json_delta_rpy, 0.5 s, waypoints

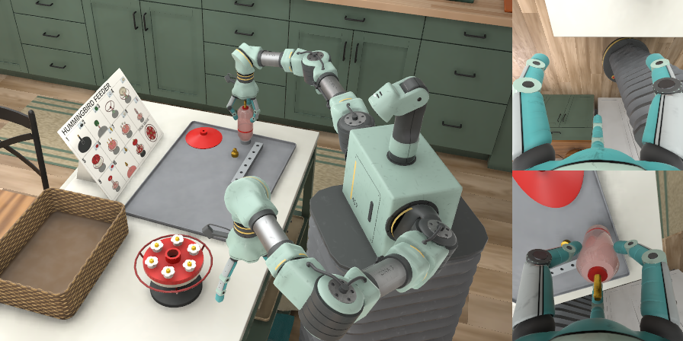R 228 -786 125, 0 0 -100, -100 -4 0, 54, tips 0 -35 147, 30 18 147, -30 18 147. L 429 142 324, 0 0 -100, 0 -100 0, 142, tips 0 82 147, 71 -41 147, -71 -41 147. Base. Camera 633 1031 1362, -19 -76 -63, -97 23 1

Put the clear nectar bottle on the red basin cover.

{"right": {"position": {"x": 1.3, "y": 2.8, "z": 26.3}, "grip": 0.26, "thumb": {"thumb_x": 0.0, "thumb_y": 14.8, "thumb_z": -4.9}, "index": {"index_x": -19.9, "index_y": -10.9, "index_z": -7.9}, "middle": {"middle_x": 19.8, "middle_y": -11.9, "middle_z": -8.0}}, "left": {"rotation": {"roll": 0.0, "pitch": 0.1, "yaw": 0.0}}}
